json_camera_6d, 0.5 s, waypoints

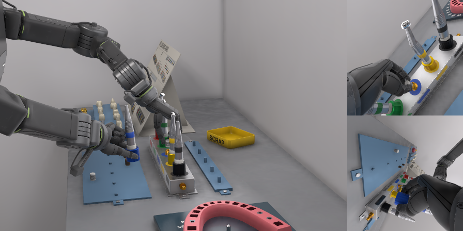R -100 88 1312, 82 39 42, -36 -22 90, 26, tips 12 20 104, 19 58 106, 6 58 105, -9 36 47, -18 35 42. L -16 66 1518, 3 97 26, -100 1 6, 7, tips 13 -29 105, 18 -49 106, 4 -48 105, -11 -42 102, -23 -43 92. Base. Camera 514, -3 -97 -25
{"right": {"position": [-0.100, 0.088, 1.312], "rotation": [-0.443, 0.896, 0.040, -0.364, -0.220, 0.905], "gripper": 0.026, "thumb": [0.012, 0.020, 0.104], "index": [0.019, 0.058, 0.106], "middle": [0.006, 0.058, 0.105], "ring": [-0.009, 0.036, 0.047], "little": [-0.018, 0.035, 0.042]}, "left": {"position": [-0.016, 0.066, 1.518], "rotation": [-0.057, 0.257, -0.965, -0.998, 0.011, 0.062], "gripper": 0.007, "thumb": [0.013, -0.029, 0.105], "index": [0.018, -0.049, 0.106], "middle": [0.004, -0.048, 0.105], "ring": [-0.011, -0.042, 0.102], "little": [-0.023, -0.043, 0.092]}, "base": [0.000, 0.000, 0.000]}

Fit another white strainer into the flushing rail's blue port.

{"right": {"position": [-0.100, 0.088, 1.311], "rotation": [-0.443, 0.896, 0.040, -0.364, -0.220, 0.905], "gripper": 0.010, "thumb": [0.014, 0.042, 0.098], "index": [0.018, 0.047, 0.103], "middle": [0.005, 0.047, 0.101], "ring": [-0.009, 0.036, 0.047], "little": [-0.018, 0.035, 0.042]}, "left": {"position": [-0.013, 0.074, 1.520], "rotation": [-0.059, 0.258, -0.964, -0.998, 0.016, 0.065], "gripper": 0.000, "thumb": [0.014, -0.039, 0.102], "index": [0.017, -0.043, 0.104], "middle": [0.004, -0.045, 0.104], "ring": [-0.011, -0.042, 0.102], "little": [-0.023, -0.043, 0.092]}, "base": [0.000, 0.000, 0.000]}
